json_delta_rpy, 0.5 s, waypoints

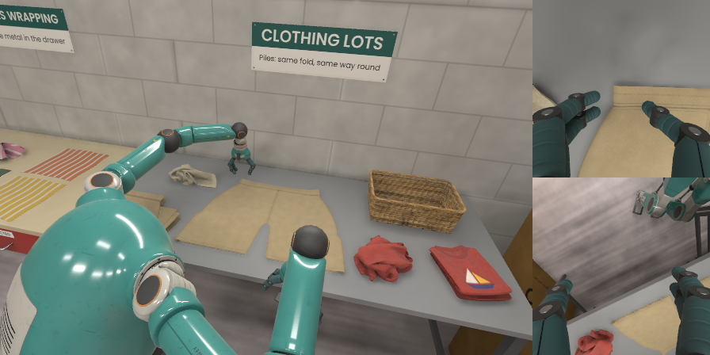R 305 -390 176, 8 17 -98, -22 96 15, 126, tips 0 -75 146, 12 74 147, -12 74 147. L 713 316 71, 17 12 -98, 57 -82 0, 55, tips 0 36 145, 12 -35 146, -12 -35 146. Base. Camera -94 -695 828, 59 62 -52, 74 -67 4

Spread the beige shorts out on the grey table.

{"right": {"position": {"x": 39.8, "y": 28.9, "z": -37.6}, "rotation": {"roll": 12.6, "pitch": -14.8, "yaw": 22.8}}, "left": {"position": {"x": -0.1, "y": -0.2, "z": 0.4}, "thumb": {"thumb_x": 0.0, "thumb_y": 0.3, "thumb_z": 0.0}, "index": {"index_x": 0.0, "index_y": -0.1, "index_z": -0.1}, "middle": {"middle_x": 0.0, "middle_y": -0.1, "middle_z": -0.1}}, "base": {"forward": -0.1, "left": 0.2, "turn_left": 0.0}}
